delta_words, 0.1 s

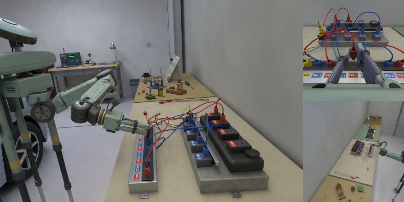R -55 315 703, 94 34 0, 0 0 -100, 18. Base. Camera 447, -2 29 96, 100 8 0

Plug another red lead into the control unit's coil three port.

R left 4 down 17 tipright 2 close 18 B500500500
